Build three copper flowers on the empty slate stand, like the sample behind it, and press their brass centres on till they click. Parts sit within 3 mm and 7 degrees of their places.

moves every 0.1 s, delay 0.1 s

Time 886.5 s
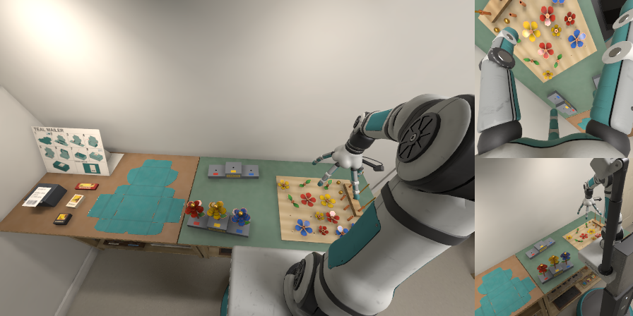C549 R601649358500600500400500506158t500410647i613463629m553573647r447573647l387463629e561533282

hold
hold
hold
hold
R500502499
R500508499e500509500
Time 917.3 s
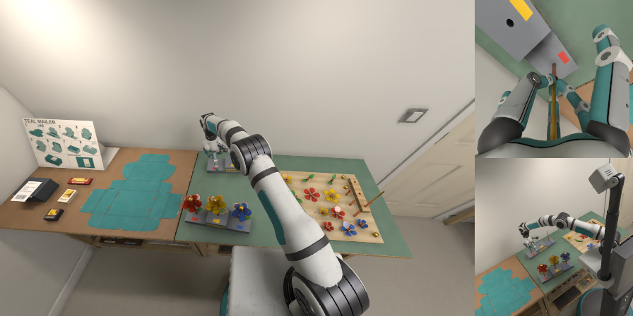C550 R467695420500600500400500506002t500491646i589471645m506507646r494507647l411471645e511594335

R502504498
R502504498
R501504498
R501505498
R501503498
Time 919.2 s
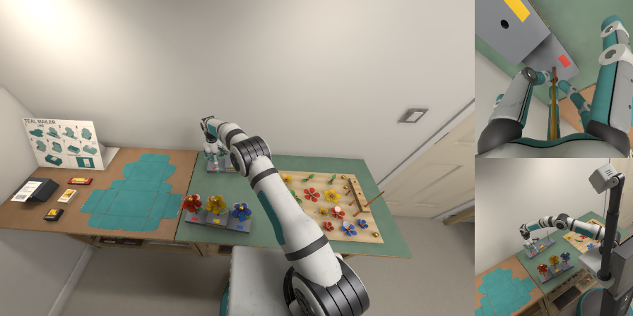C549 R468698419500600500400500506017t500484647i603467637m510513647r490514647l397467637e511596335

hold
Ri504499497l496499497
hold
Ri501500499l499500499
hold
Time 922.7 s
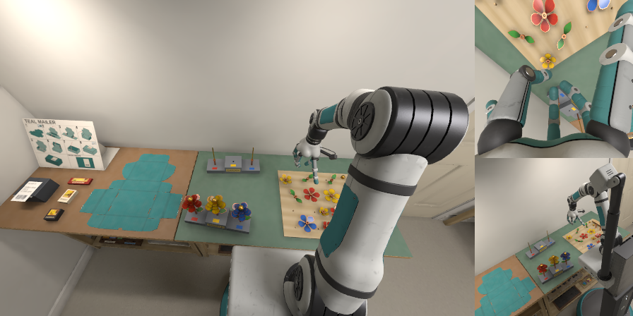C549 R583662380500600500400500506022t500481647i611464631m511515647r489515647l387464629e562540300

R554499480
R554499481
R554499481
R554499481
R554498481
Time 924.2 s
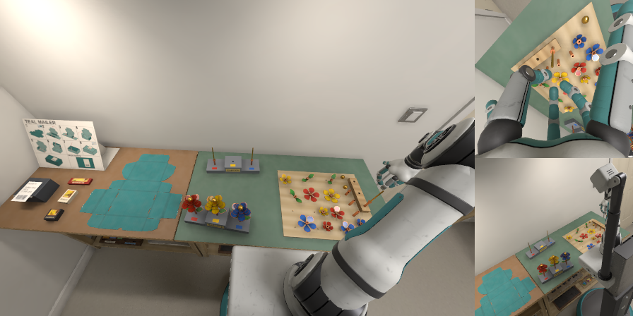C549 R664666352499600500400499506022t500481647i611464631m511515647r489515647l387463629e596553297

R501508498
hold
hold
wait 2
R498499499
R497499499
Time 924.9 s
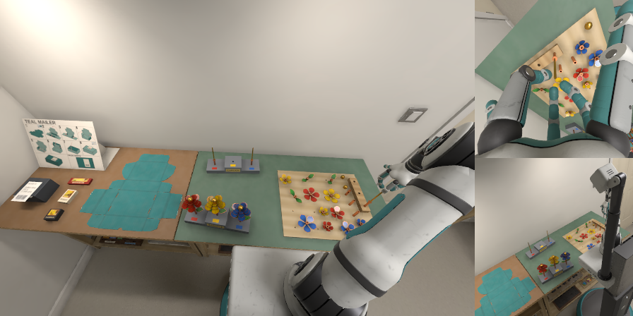C549 R665670352500600500400500506022t500481647i611464631m511515647r489515647l387463629e597554297

R497499499
hold
hold
R499500499
R499504499
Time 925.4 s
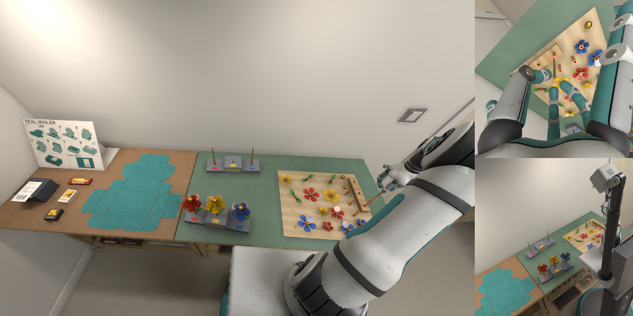C549 R665670352500600500400500506022t500481647i611464631m511515647r489515647l387463629e597554297

R498511499
R499522499
R499532499
R499535499
R499535499
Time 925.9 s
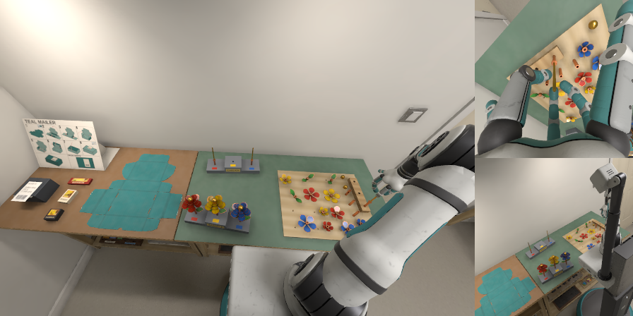C549 R665683352500600500400500506022t500481647i611464631m511515647r489515647l387463629e601560301

R499531499
R499526498
R499520499
R499515499
R499510499
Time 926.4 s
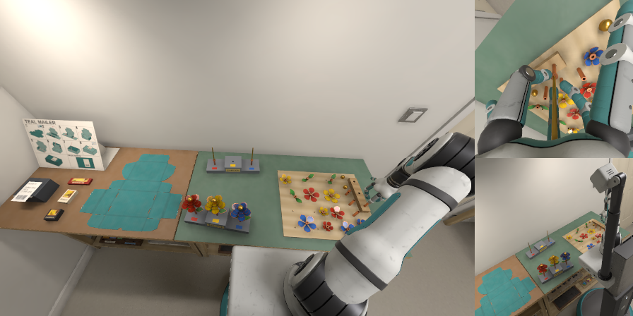C549 R665697352500600500400500506022t500481647i611464631m511515647r489515647l387463629e605567304

R499505499
R499502499
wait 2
Rt500504500i502499498m498497500r502497500
Rt500505500m497496500r503496500
Rt500505500m497495500r503496500
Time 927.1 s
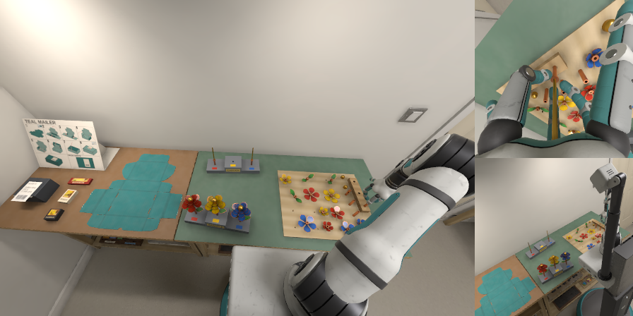C549 R665698352500600500400500506019t500483647i612464630m510514647r490514647l387463629e606567304

Rt500505500m497495500r503496500
Rt500505500m496495500r503496500
Rt500505500m496495500r503495500
Rt500505500m495494501r504495500
Rt500506500m499499499r505494502
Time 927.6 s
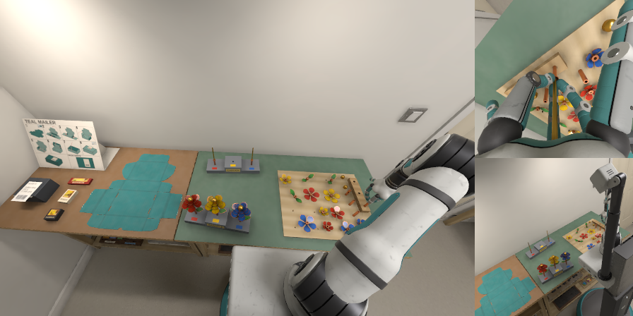C549 R665698352500600500400500506005t500491647i612463630m507509648r493508648l387463629e606567304

Rt500503498m497496497r504496500l501500501
Rt500506495i498501501m495494494r504495494l504501504
Rt500508494i494502505m494492494r504495492l506502505
R499503498i492503507m494493495r503496493l506502505
Rt500507496i494502505m495494496l506502505
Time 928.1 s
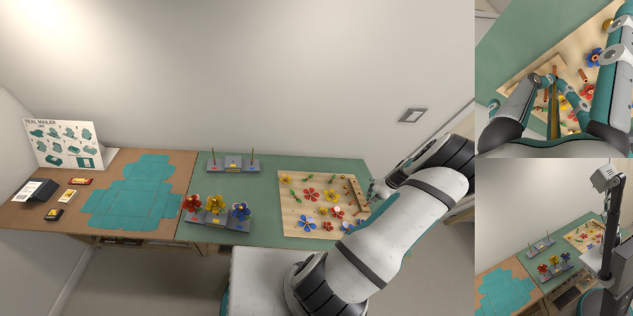C549 R665698352500600500400500506002t500491647i606466635m506507648r495506648l392465633e606567304

R499497498i497501502r504496496l506502505
R499490498i498501501l506502505
R498477499m496494496r504497497l506502504
R495462500t500505497i497501501m497494497r503497498l503501502
R487460504i497501502l500500499
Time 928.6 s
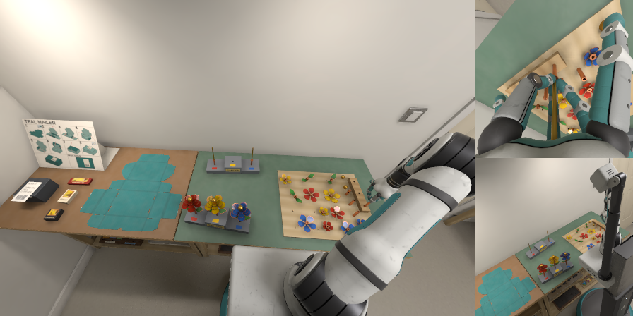C549 R664692352500600500400500506002t500491647i600468639m506508648r494506647l400468640e602562302

R476468508t500506496i496501502m496494496r503497497l501500500
R464480513t500507496i495501503l503501502
R455490517t500508496m495493496r504496497l506502504
R449496519i495502502l506502504
R447497520i496501502l504501502
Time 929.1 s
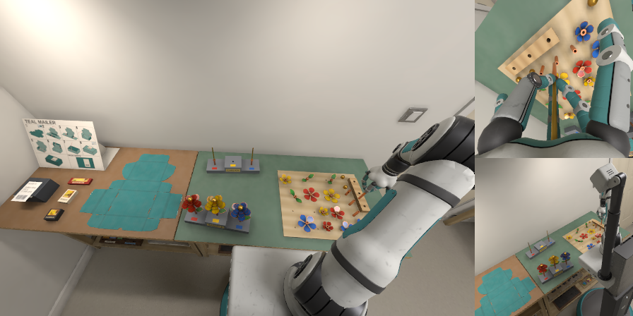C549 R647680359500600500400500506002t500491647i594469643m506507648r494506647l404469642e590553302

R448496519i497501502m495493495
R448496519
R448497519i498501501r503496497l502501501
R449497519
R449497520m496493495r503497497l503501501
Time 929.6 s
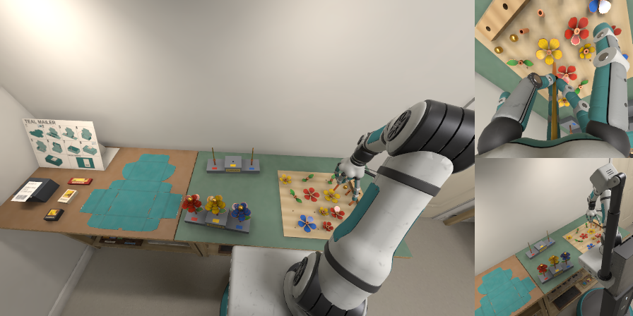C549 R619679370501600500400501506002t500491647i590471645m506507648r494506647l408470644e577548306

R449497520
R449497519
R449497519
R449496519
R449496519
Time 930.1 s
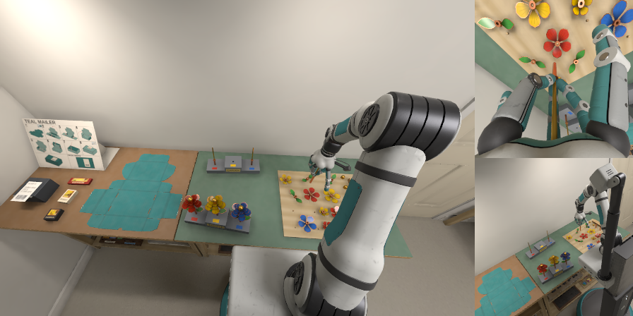C549 R592678381501600500400501506002t500492647i589471645m506508648r494506646l411471645e565547309

R449497519
R449497519
R449497520
R450497519
R450496519
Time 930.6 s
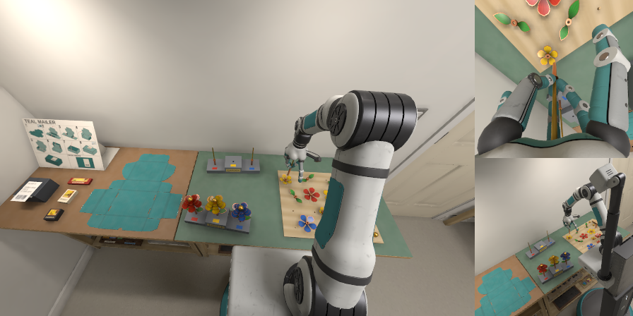C549 R564676392501600500400501506002t500492647i589471645m506508648r494506646l411471645e554549314

R450496519t501508495m496492495r503497498
R450497519
R450497520
R450497520
R450497519
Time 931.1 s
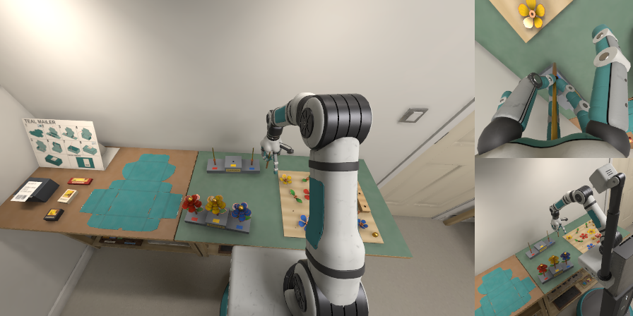C549 R536675403501600500400501506002t500492647i589471645m507507648r494507646l411471645e543554320

R450496519
R450496519
R451497519
R452497518t501508495m495492495r502498499
R457502516
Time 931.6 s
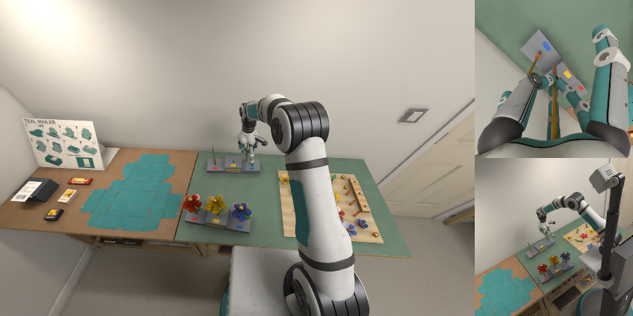C549 R509674414501600500400501506002t500492647i589471645m507507648r494507647l411471645e530565327

R467511512
R479516508
R490515504
R498509501
R501503499
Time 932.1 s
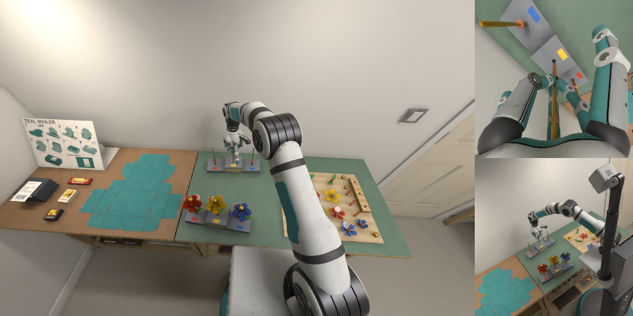C550 R495681419501600500400501506002t500492646i589471645m506508648r494507647l411471645e525574331

hold
hold
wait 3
R503498498
hold
hold
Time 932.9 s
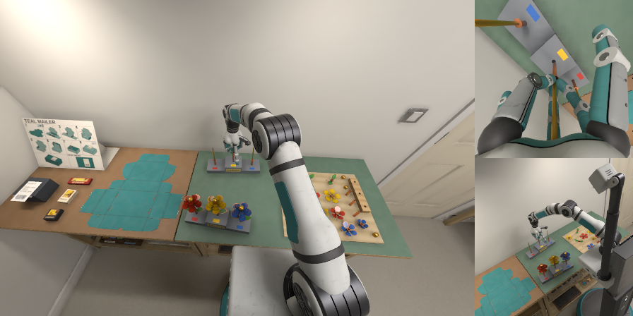C550 R496681419500600500400500506002t500492646i589471645m506508648r494507647l411471645e525574331

R501499499
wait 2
R501500499
R502503500
R502504500
R501504499
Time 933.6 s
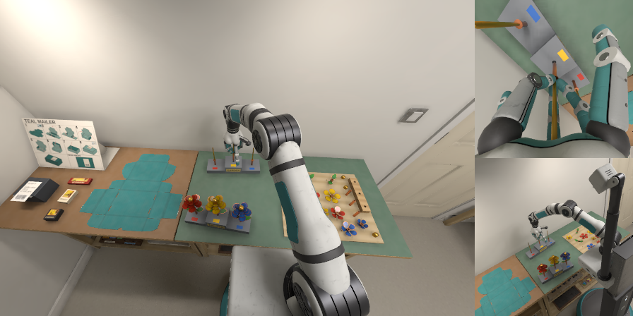C549 R496682420500600500400500506002t500492646i589471645m506508648r494507647l411471645e525575332

R501504499
R501505499
R501504499
R501504499
R501504498
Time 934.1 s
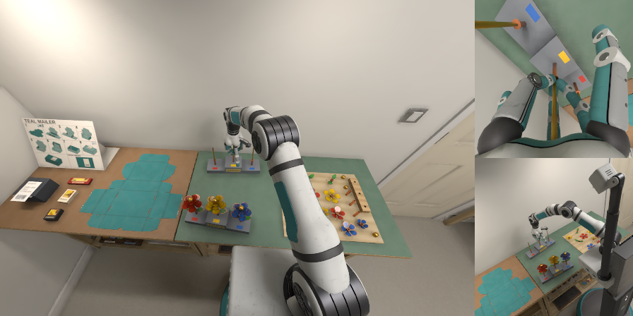C550 R496686420500600500400500506002t500492646i589471645m506508648r494507647l411471645e525576333

R501504499
R501504499
R501505498
R501504498
R501504498
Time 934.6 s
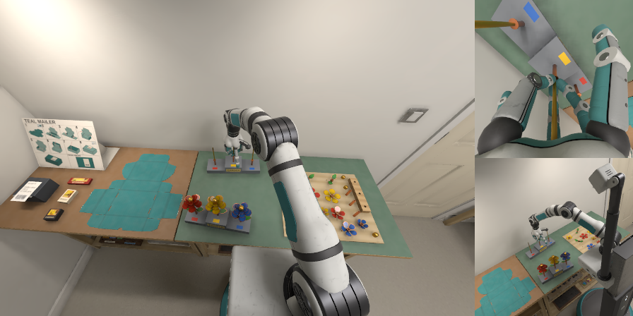C550 R496688419500600500400500506002t500492646i589471645m506508648r494507647l411471645e525578333

R500504498
R500505498
hold
R501500499
hold
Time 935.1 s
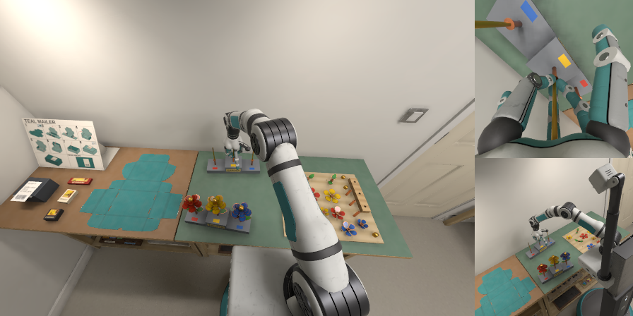C550 R495691419500600500400500506002t500492646i589471645m506508648r494507647l411471645e524579334

Rt501508496m494491495
Rt501507496m494492495
Rt500504498m497496498r501499500
Rt500500499m501500500r500501500
Rm501500500
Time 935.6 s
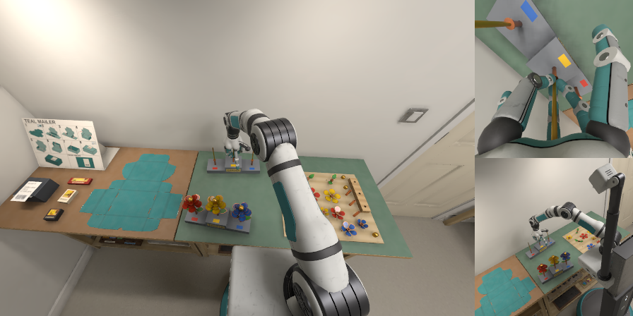C549 R495691419500600500400500506004t500491647i589471645m507508648r493507647l411471645e524579334

Rt500499499m501501499r499501499
Rt500499500r499501500
Rt500498500m501501499r499502500
Rt500495500i503499499m503504500r497504500l497499499
Rt500494500i513496493m503505500r497505500l488496493
Ri513496492l487496492
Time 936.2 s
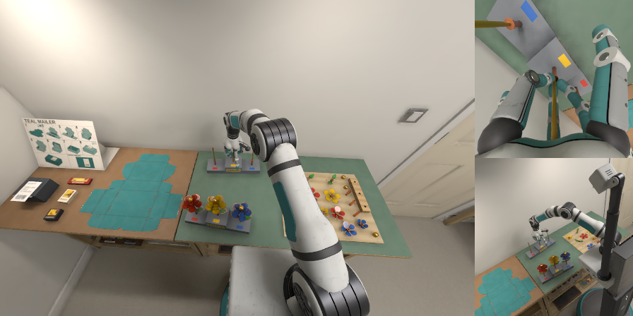C549 R495691419500600500400500506011t500487646i591470645m509511647r491510647l408470644e524579334

Ri512496492m501502499r499503500l487496492
Ri511496492l489496492
Ri510497492l491497493
Ri507498494l494498495
hold
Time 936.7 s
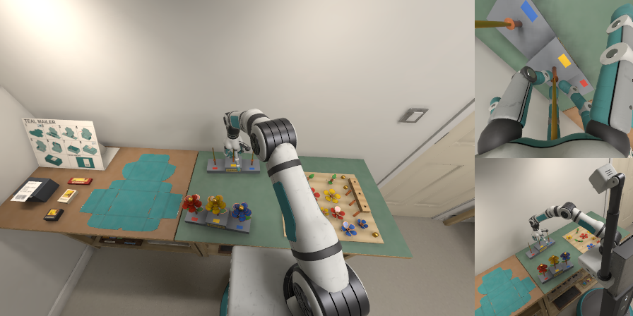C549 R495691419500600500400500506018t500484646i610465632m510514646r490514647l390464632e524579334

Ri502499498l498499498
Rl499500499
Rt500499500
R501494499t500496500m502503500r498503500
R501486499t500496500
R501471499l498499498
R501455499
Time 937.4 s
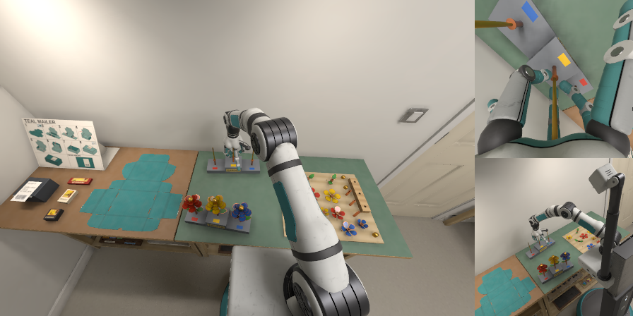C550 R495685419500600500400500506024t500480646i612463629m512516646r488516647l389464631e525576332

R501446498
R501444498
R508450497499501500500
R518460496499504500500
R530477494500507500500
